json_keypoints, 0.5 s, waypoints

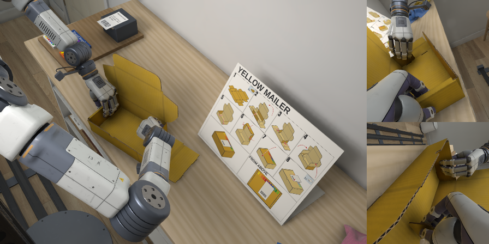R 465 -127 897, 55 15 -82, -26 97 0, 0, tips 15 39 124, 22 51 126, 4 53 125, -12 53 122, -28 49 109. L 374 83 901, -10 -9 -99, -28 96 -6, 5, tips 14 -40 124, 21 -60 126, 4 -60 125, -12 -60 121, -19 -30 63. Base. Camera 72 -799 1907, 39 51 -77, 80 -60 0
{"right": {"points": [398.9, -144.5, 995.5, 467.9, -136.7, 897.1, 462.7, -117.4, 897.1], "thumb": [14.8, 39.4, 124.2], "index": [21.7, 51.3, 125.7], "middle": [4.2, 52.7, 124.6], "ring": [-12.3, 52.7, 122.0], "little": [-28.2, 49.0, 108.7]}, "left": {"points": [385.7, 93.3, 1019.6, 370.7, 95.1, 899.9, 377.7, 71.1, 901.3], "thumb": [14.1, -39.9, 124.1], "index": [21.0, -59.9, 126.1], "middle": [4.2, -60.0, 124.9], "ring": [-11.9, -59.9, 121.0], "little": [-18.6, -30.4, 62.8]}, "base": [0.0, 0.0, 0.000]}

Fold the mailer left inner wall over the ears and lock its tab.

{"right": {"points": [401.9, -145.8, 991.0, 469.5, -138.6, 891.6, 464.4, -119.2, 891.6], "thumb": [21.4, 64.5, 113.1], "index": [19.5, 35.9, 118.7], "middle": [4.7, 47.8, 122.9], "ring": [-11.9, 48.7, 120.4], "little": [-27.2, 48.5, 108.1]}, "left": {"points": [389.4, 91.8, 1010.1, 368.1, 93.8, 891.6, 373.7, 74.6, 891.9], "thumb": [15.3, -46.2, 122.7], "index": [19.9, -48.5, 122.1], "middle": [4.4, -53.7, 122.2], "ring": [-11.6, -56.0, 119.8], "little": [-17.4, -34.2, 73.9]}, "base": [0.0, 0.0, -0.001]}
